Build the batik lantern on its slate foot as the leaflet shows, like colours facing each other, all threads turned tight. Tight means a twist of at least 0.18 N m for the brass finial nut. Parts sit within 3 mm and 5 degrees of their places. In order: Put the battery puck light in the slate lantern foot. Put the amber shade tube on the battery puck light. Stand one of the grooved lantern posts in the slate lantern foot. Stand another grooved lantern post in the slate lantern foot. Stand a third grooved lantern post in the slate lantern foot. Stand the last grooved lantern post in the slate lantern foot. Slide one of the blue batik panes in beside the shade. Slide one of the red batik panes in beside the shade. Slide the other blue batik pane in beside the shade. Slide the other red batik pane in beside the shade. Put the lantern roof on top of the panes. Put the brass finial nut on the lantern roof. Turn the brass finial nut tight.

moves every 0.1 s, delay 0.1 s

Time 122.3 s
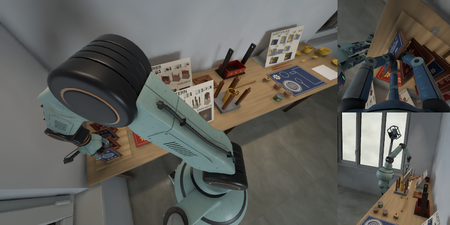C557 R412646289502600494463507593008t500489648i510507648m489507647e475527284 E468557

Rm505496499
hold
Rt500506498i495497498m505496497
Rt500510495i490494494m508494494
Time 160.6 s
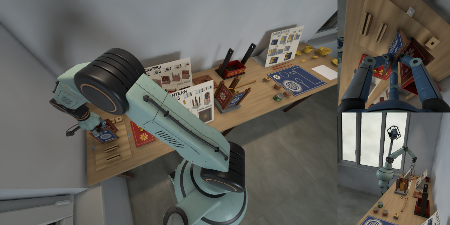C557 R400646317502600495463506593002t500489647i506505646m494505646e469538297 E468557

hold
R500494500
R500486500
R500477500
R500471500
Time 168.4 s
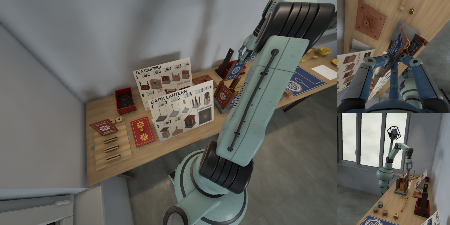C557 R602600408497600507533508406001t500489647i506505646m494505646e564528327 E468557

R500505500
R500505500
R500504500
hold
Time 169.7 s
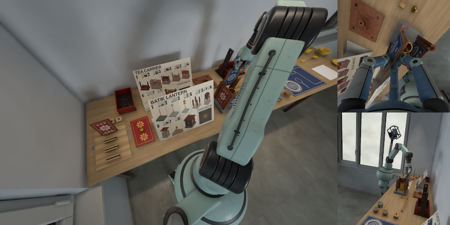C557 R603617408497600507533507406001t500489647i506505646m494505646e566532330 E468557

R500534500
R500535500
R500533500
R500527499
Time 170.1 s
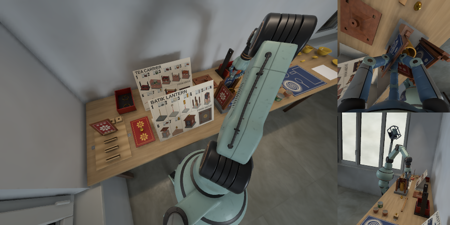C557 R603632408497600507533507406001t500489647i506505646m494505646e567536334 E468557

R500521499
R500513500
R499507500
hold
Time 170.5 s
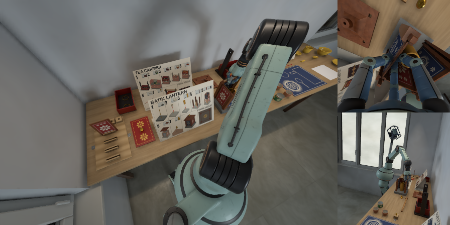C557 R603640408497600507533508406001t500489647i506505646m494505646e568539335 E468557

hold
Rt500508496i492494495m508494495
R500501500t500503499i497498499m503498499
Rt500499500i501501500m499501500
Rt500497500i503501500m497501500
Rt500495499i504502499m495502499
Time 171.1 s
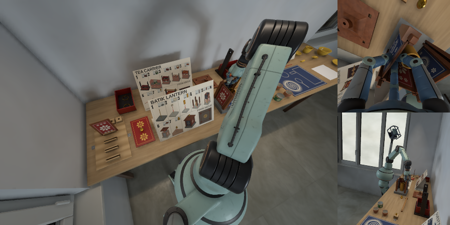C557 R602640408497600507533508406005t500487647i507506646m492506646e568539335 E468557

Rt500488499i512506500m489505500
Rt500490500m490505501
Rt500495500i509504501
Rm496501501
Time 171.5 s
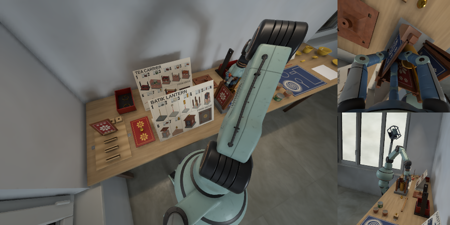C557 R602641408497600507533508406026t500477647i517511646m483511646e568539335 E468557

Ri502500500
hold
hold
R501490499t500497500i503501500m497502500
R501478498
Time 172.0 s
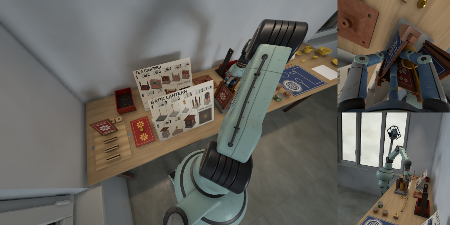C557 R602639408497600507533508406031t500476646i520512646m480511647e568538335 E468557

R500466498500499500500
R497460498500499500500
R489453497502498499500
R479450496503495497500
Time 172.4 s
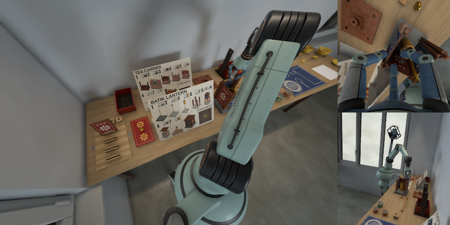C557 R601622407498600509535509407035t500474646i523513646m478513647e564530329 E468557

R466453494505492496500
R456462493506489496500
R448471492507486495500
R444478492507484495500
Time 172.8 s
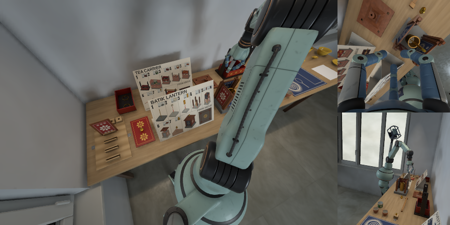C557 R586606404502599517547514413036t500474646i523513646m478513647e555520320 E468557

R443484491507481495500
R442489490506479495500
R441493489505478495500
R441496488504477496500
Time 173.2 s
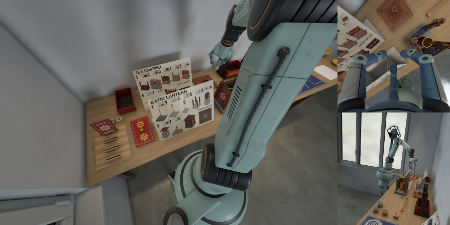C557 R558600400504596529574516435036t500474646i523513646m478513647e539508303 E468557

R443498488502476496500
R444500487501475496500
R444502487500475497500
R444503486500474497500
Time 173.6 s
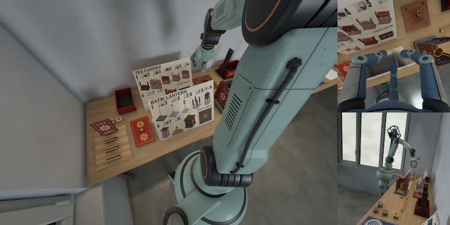C557 R536600395500595532592512462036t500474646i523513646m478513647e535506297 E468557

R446504486500473496500
R447505485500473496500
R447507484500473496500
R446508484500472496500
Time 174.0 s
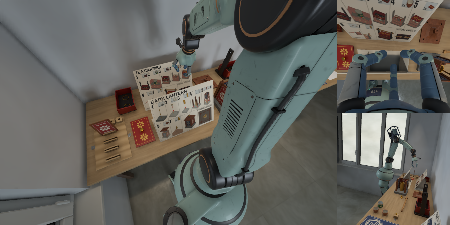C557 R512601388495595531600505501036t500474646i523513646m478513647e530505293 E468557

R447508483500472497500
R448509482501472497500
R448509482501472496500
R448509481501472496500
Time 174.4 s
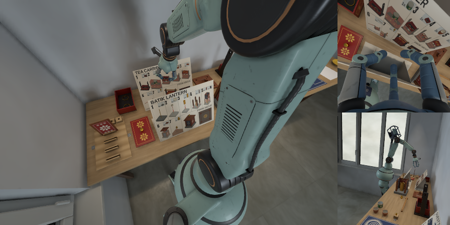C557 R486605379488595529588497546036t500474646i523513646m478513647e525505292 E468557

R449509481502473497500
R449510480502473497500
R449511479502473497500
R449511478502473498500
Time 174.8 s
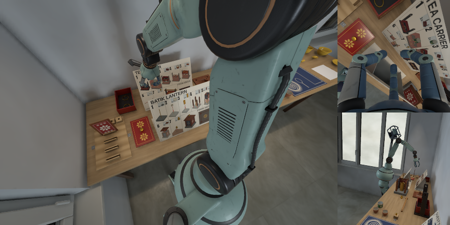C557 R464609370483595526562490578036t500474646i523513646m478513647e519507294 E468557

R449511477502474498500
R449511476502475497500
R449512475501475497500
R448512474500475496500
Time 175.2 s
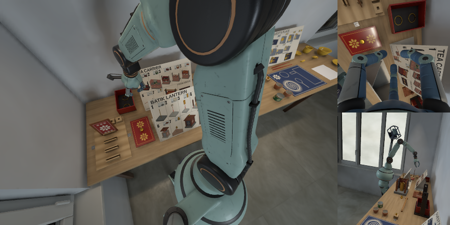C557 R445613361479595522533485593036t500474646i523513646m478513647e512509295 E468557

R449513474499477495500
R449513473497478494500
R449514472495479493500
R449516471494480492500
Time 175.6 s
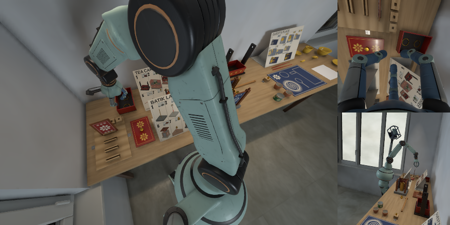C557 R420620348483598511494488599036t500474646i523513646m478513647e495518299 E468557

R450519470494481491500
R452520471493483490500
R459521474494487491500
R466521479495491492500
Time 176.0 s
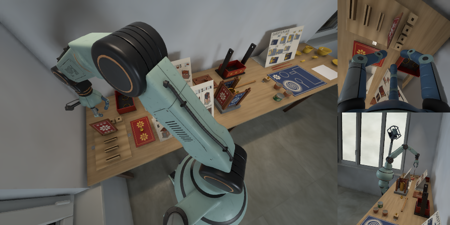C557 R400628335497600499468500595036t500474646i523513646m478513647e475534301 E468557

R479517486497494495500
R490512493498497498500
R497507498
R499504499
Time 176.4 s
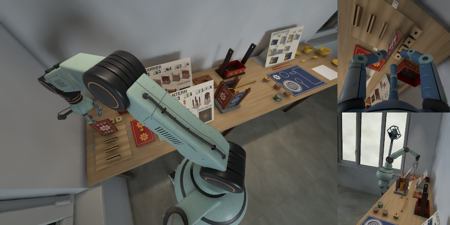C557 R394633331502600496463504593036t500474646i523513646m478513647e468542301 E468557

hold
R500501500
hold
hold
R501504501
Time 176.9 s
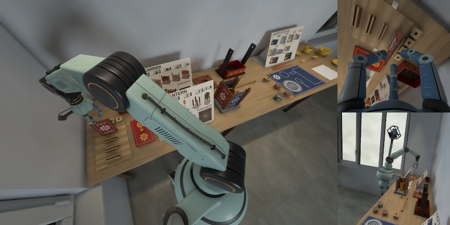C557 R394634330502600496463504593036t500474646i523513646m478513647e468543301 E468557

R502509501499500499500
R502515501
R502520501499499500500
R501520500
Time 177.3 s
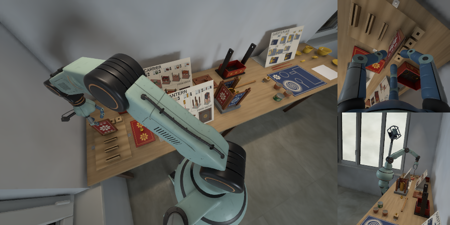C557 R395640331502600495463506593036t500474646i523513646m478513647e467545303 E468557

R501517499
R501512499
R500507499
R500503500
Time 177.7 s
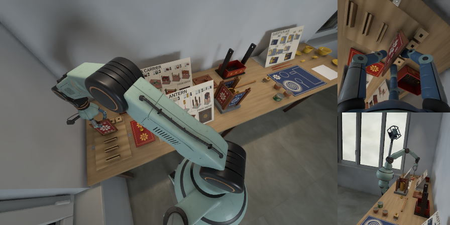C557 R395646331502600494462506592036t500474646i523513646m478513647e466547303 E468557

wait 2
R500500500
Rt500505500i496498500m504498500
hold
Rt500505500i496498500m504497500
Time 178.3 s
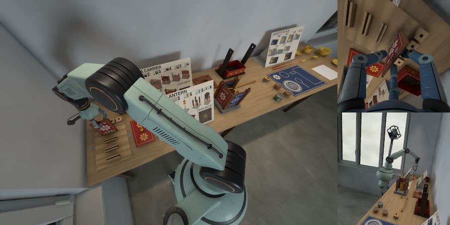C557 R395646331502600494462506592034t500475646i522512646m478513647e466547303 E468557

Rt500505500i496498500m504497500
Rt500505500i496498500m504497500
Rt500505500i496498500m505498500
Rt500505500i496498500m505498500
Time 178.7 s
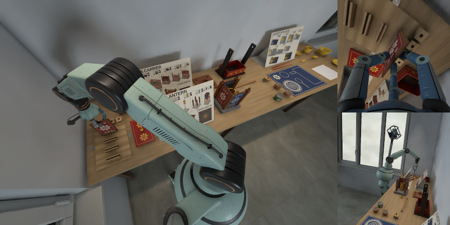C557 R395646331502600494462506592021t500482646i517510647m483509647e466547303 E468557

Rt500505500i496498500m505498500
Rt500505500i496497500m505497500
Rt500505500i496497500m505497500
Rt500499500i495497500m501499500
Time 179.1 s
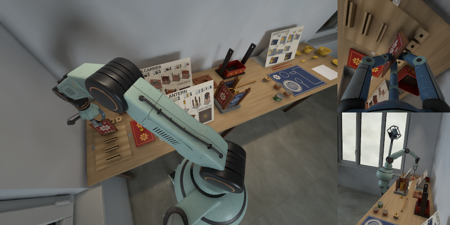C557 R395646331502600494462506592009t500488647i512507647m489507647e466547303 E468557

Rt500499499i495497499
Ri494496499
Ri495496499
Ri499499499m502498499
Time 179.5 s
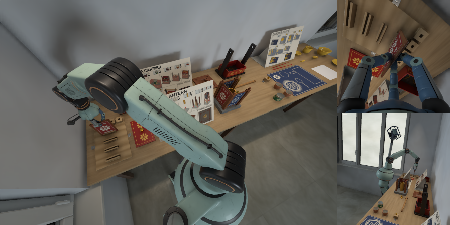C557 R395646331502600494462506592006t500487647i507505647m490506647e466547303 E468557

Rt500505498i495496496m507496496
Rt500509496i491494493m511493493
Rt500511495i489493492m511493493
Rm511494494
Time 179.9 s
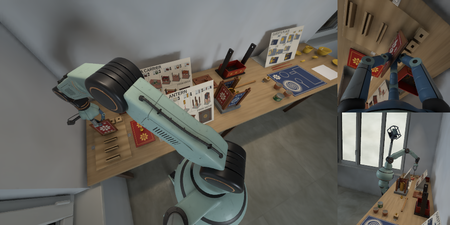C557 R395646331502600494462506592002t500488646i506504646m493504645e466547303 E468557

hold
hold
R500494500
R500486500
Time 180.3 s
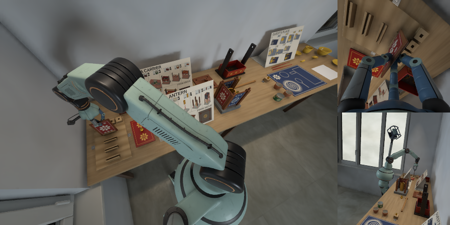C557 R395646331502600494462506592001t500488646i505504645m494504645e466547303 E468557

R500477500
R499471501
R499472501
R500478500
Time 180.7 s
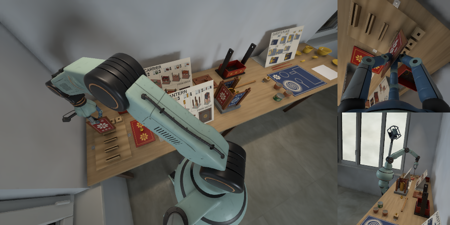C557 R395637331502600495462506592001t500488646i505504645m494504645e467544302 E468557

R500488500
hold
hold
hold
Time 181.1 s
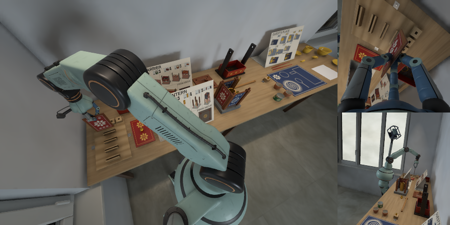C557 R395631331502600494462506592001t500488646i505504645m494504645e469542302 E468557

R503493502
R506486505501499502500
R512480509503498504500
R519477515505496506500
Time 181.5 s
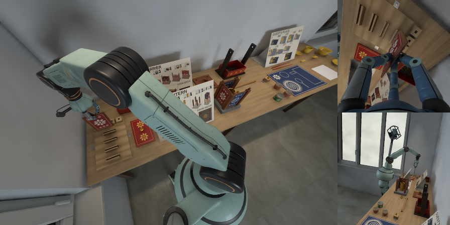C557 R397627332500600496461504592001t500488646i505504645m494504645e473537301 E468557

R530472523508493509500
R540468530510491511500
R546467532512489511500
R547470531512487508500
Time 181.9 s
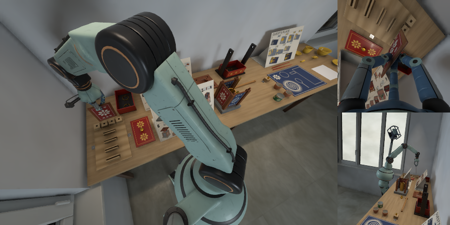C557 R410615343486599507452487587001t500488646i505504645m494504645e491520299 E468557

R548472531512485505500
R549474531511485502500
R550474531510484498500
R550474529509483495500
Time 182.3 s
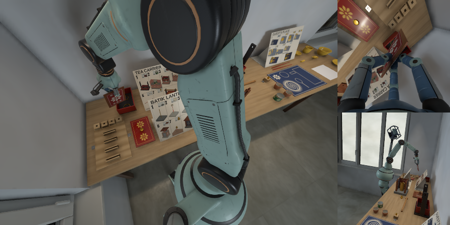C557 R428604356476595519438470573001t500488646i505504645m494504645e506511295 E468557

R551475528508483493500
R552476527507482492500
R552477525506481491500
R554476524506481490500
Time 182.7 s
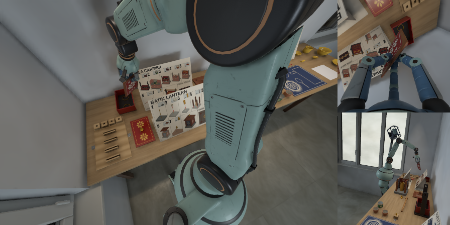C557 R450594368478594525420468550001t500488646i505504645m494504645e518506291 E468557

R553477522505482490500
R554477521505481489500
R556477520505481489500
R556478519505481489500
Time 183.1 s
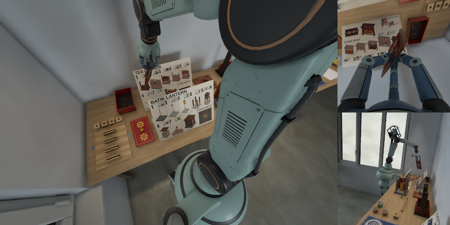C557 R477582379484595527404479518001t500488646i505504645m494504645e527504287 E468557

R556479518504481489500
R558479516503482489500
R558480514502483489500
R558480513502483488500
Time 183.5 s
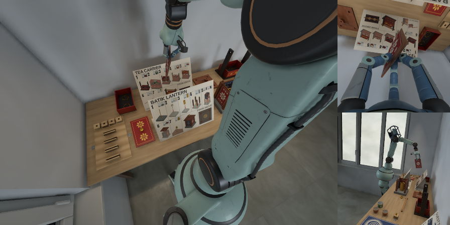C557 R499575385490595529401491493001t500488646i505504645m494504645e530503285 E468557

R559481512501484487500
R561482510500485487500
R562485509500487488500
R561488507500488490500
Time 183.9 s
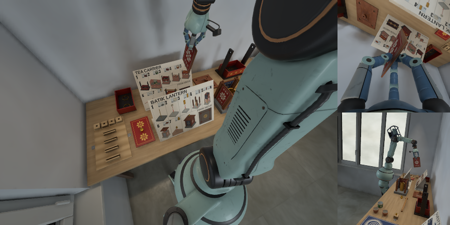C557 R525566390499595530405508469001t500488646i505504645m494504645e533503285 E468557

R556495505500490493500
R548501504501492496500
R530505502
R514506501500499499500
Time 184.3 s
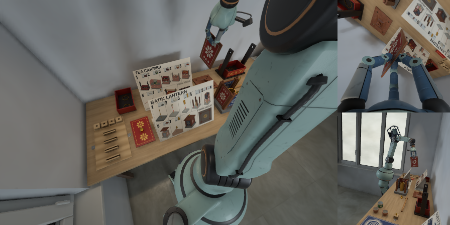C557 R550564392503595531413518454001t500488646i505504645m494504645e536503287 E468557

R504506500
R501504501500500499500
R500502501
R500501500
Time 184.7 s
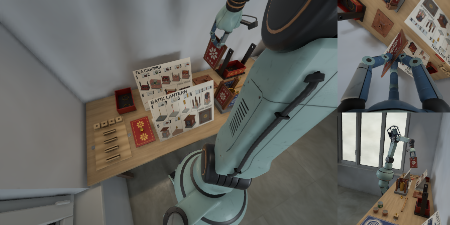C557 R553566392504595531413519454001t500488646i505504645m494504645e536503288 E468557

hold
hold
hold
B499497498
B498492496
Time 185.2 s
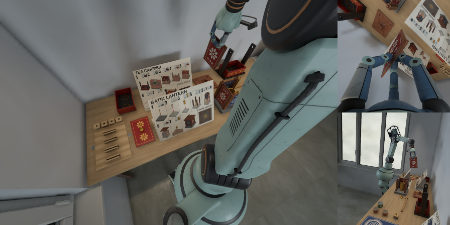C557 R553566392504595531413519454001t500488646i505504645m494504645e536503288 E468557

B497486493
B496481490
B495476487
B494471485
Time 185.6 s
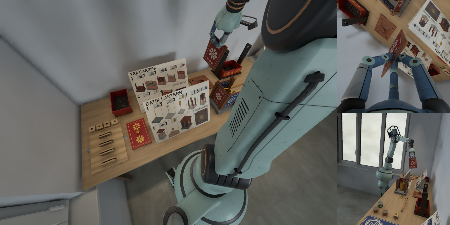C557 R553566392504595531413519454001t500488646i505504645m494504645e535503287 E468557

B493469484
B492466482
B492464481
B492464481
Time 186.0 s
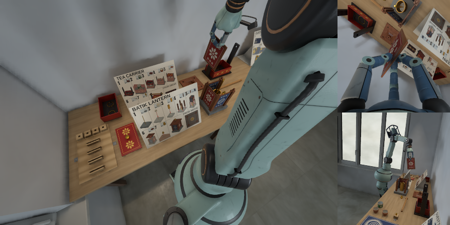C557 R553566392504595531413519454001t500488646i505504645m494504645e534503287 E468557

B492464481
B492466482
B493468483
B494471485
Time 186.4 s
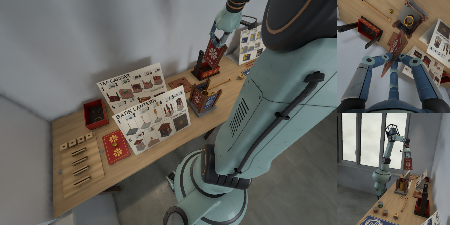C557 R552566392504595531413519454001t500488646i505504645m494504645e536503288 E468557

B495475487
B495480489
B496485492
B498490495
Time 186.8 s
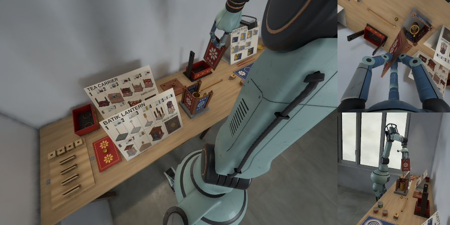C557 R552566392504595531413519454001t500488646i505504645m494504645e536503288 E468557

hold
hold
hold
hold
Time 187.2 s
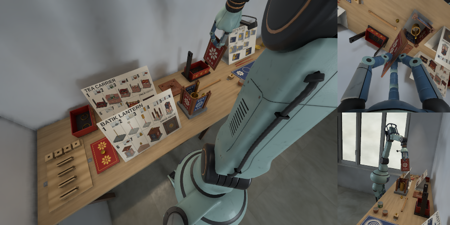C557 R553566392504595531413519454001t500488646i505504645m494504645e536503288 E468557

hold
hold
hold
hold
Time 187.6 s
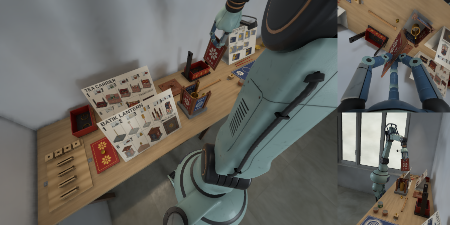C557 R553566392504595531413519454001t500488646i505504645m494504645e536503288 E468557

hold
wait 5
R500500500499500500500
R500503500497500500500
R499513500487500499500
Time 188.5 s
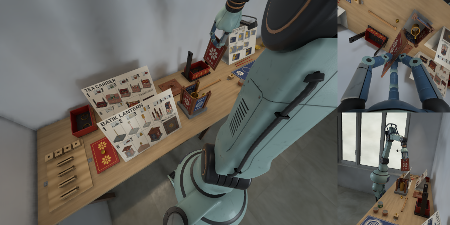C557 R553566392504595530413518453001t500488646i505504645m494504645e536504289 E468557

R498525500478500499500
R498538502481500499500
R499544501490500500500
R500540498
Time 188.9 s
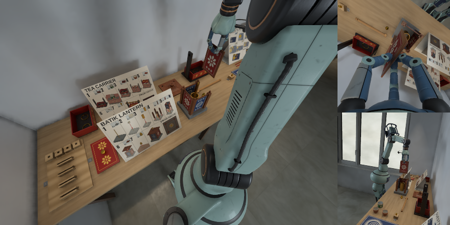C557 R552579391505600506414508450001t500488646i505504645m494504645e538508303 E468557

R500531498499500500500
R500523499
R500516500
R500507500
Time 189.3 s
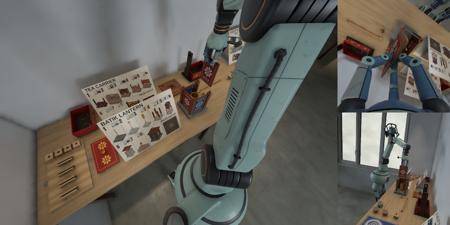C557 R552592391505600504414507450001t500488646i505504645m494504645e538509305 E468557

hold
R500500500
hold
hold
R500502500501501500500
